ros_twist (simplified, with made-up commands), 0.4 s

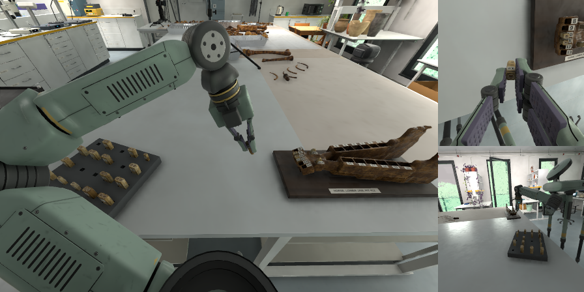R 557 -80 162, 0 -41 -91, -7 -91 41, 11. Base. Head -1 43. Camera 239 0 451, 73 -1 -68, -1 -100 0

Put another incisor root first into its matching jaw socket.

twist: {linear: {x: -0.009, y: -0.228, z: -0.012}, angular: {x: -0.18, y: 0.07, z: 0.11}}
gripper: {position: 0.007}
cmd_vel: {linear: {x: 0.000, y: 0.000}, angular: {z: 0.000}}
head: {pan: 0.00, tilt: 0.00}
